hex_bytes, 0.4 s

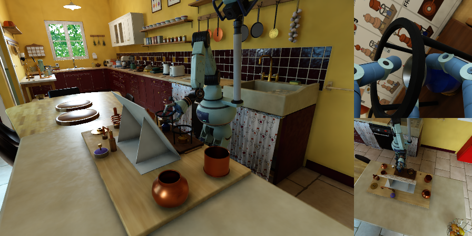R -77 365 1009, -75 41 -51, 35 91 21, 35, tips 0 -25 146, 24 12 147, -22 11 146. Base. Camera 477, -1 34 94, 100 4 0

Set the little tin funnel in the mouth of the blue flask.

80682382D800800800C74800800800800800800800800800800800800
